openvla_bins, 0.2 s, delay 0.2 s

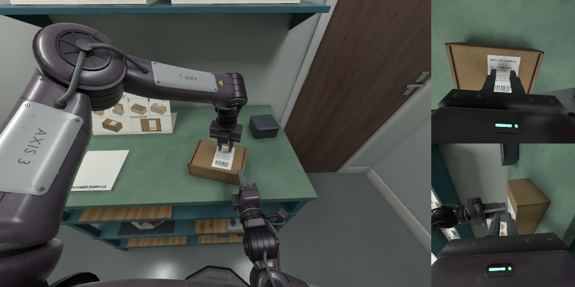R 84 108 533, -11 -65 76, 1 76 65, 13. L 38 19 630, 1 66 75, 97 18 -17, 30. Base. Head 6 46. Camera 576, 0 -69 -72

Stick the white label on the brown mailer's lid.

148 125 127 128 128 128 30 128 133 133 128 128 128 70 128 128 128 128 128
